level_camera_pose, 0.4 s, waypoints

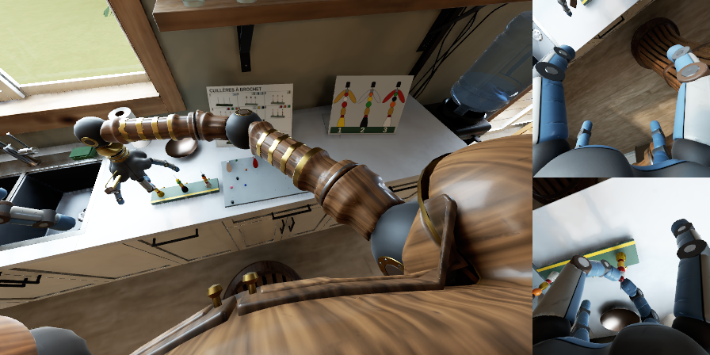R -474 633 375, 0 100 0, -66 0 75, 8, tips 0 -14 163, 116 0 177, -1 14 162, -115 0 177. L -408 265 41, 0 100 0, 90 0 44, 195, tips 0 110 179, 110 0 179, 0 -110 179, -110 0 179. Base. Camera 749, 0 84 54, 100 0 0
R382658344500600500434500575008t500500500i500500500m500500500r500500500 L398566260500600500590500544195t500500500i500500500m500500500r500500500 B500500500

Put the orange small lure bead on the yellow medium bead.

R382658344500600500435501576019t500494500i517500491m500506500r480500489
